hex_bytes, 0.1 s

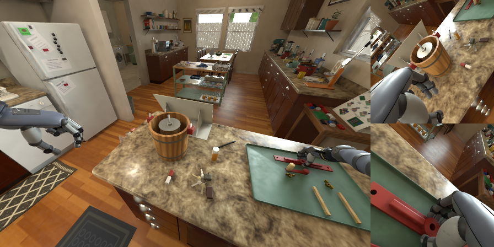R 669 601 429, 0 100 0, 27 0 96, 31, tips 15 23 125, 21 68 126, 4 69 126, -12 68 122, -28 69 109. L -343 269 242, 0 100 0, -70 0 -71, 30, tips 15 -24 124, 24 -69 125, 6 -69 125, -10 -40 66, -21 -39 59. Base. Camera 1513, 0 61 79, 100 0 0

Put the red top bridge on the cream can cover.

800800800800800800D5E8088427E08017EF7EF80081D7F7800800800800800800800800800800800800B26800800800800800800800800800800800800800800800800800800
